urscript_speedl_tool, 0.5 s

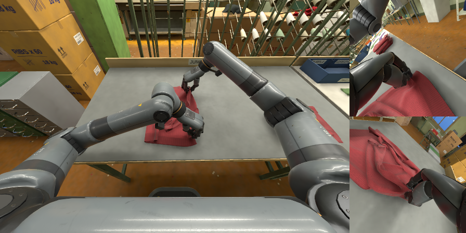R 86 436 507, 3 100 0, -100 3 -5, 0, tips 16 46 120, 24 58 124, 6 58 124, -13 53 121. L 73 446 238, 5 100 -2, -98 5 18, 0, tips 16 -51 119, 24 -54 124, 6 -53 123, -13 -50 121. Base. Head 0 53. Camera 482, 0 80 60, 100 0 0

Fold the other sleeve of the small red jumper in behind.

speedl(in_tool([0.000, 0.000, -0.003, 0.01, 0.00, 0.00]), a=5) # right
rq_move(255) # right
set_thumb([0.000, 0.000, 0.000]) # right
set_index([0.000, 0.000, 0.000]) # right
set_middle([0.000, 0.000, 0.000]) # right
set_ring([0.000, 0.000, 0.000]) # right
speedl(in_tool([0.000, 0.000, -0.001, 0.00, 0.00, 0.00]), a=5) # left
rq_move(255) # left
set_thumb([-0.001, 0.001, 0.002]) # left
set_index([0.000, 0.000, 0.000]) # left
set_middle([0.000, 0.000, 0.000]) # left
set_ring([0.000, 0.003, 0.000]) # left
set_base([0.000, 0.000, 0.000])
set_head([0.00, 0.00])
